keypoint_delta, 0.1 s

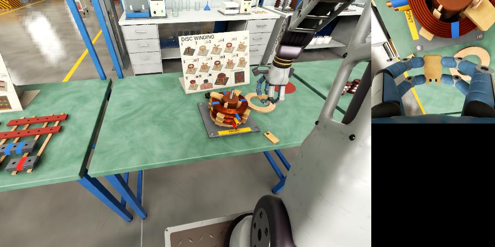R 330 386 512, 0 100 1, 0 -1 100, 27, tips 19 -22 130, 18 21 129, -18 21 129, -18 -21 129. Base. Camera 1374, 0 72 69, 100 0 0

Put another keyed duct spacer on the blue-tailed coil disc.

R440469494510500514490500481t500508496i500488494m500487493r500514494 B500500500
